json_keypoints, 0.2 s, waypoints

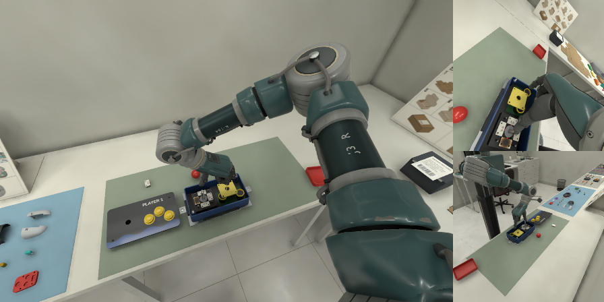R 480 -132 104, 0 -1 -100, -10 -100 1, 61, tips 15 -6 124, 15 95 126, 6 44 74, -10 40 66, -22 39 60. Base. Head -20 46. Camera 129 -31 609, 65 -24 -72, -34 -94 0
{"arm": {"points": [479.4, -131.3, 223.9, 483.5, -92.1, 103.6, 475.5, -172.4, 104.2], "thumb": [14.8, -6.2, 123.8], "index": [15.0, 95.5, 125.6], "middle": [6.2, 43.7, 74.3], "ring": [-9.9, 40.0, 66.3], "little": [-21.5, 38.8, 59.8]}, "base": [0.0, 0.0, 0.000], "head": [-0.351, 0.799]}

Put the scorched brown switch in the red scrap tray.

{"arm": {"points": [477.0, -102.1, 230.4, 489.4, -73.2, 109.9, 463.2, -134.5, 110.9], "thumb": [14.8, 3.0, 124.5], "index": [15.0, 84.5, 125.6], "middle": [6.2, 44.1, 74.6], "ring": [-9.9, 39.9, 66.3], "little": [-21.3, 38.8, 59.9]}}
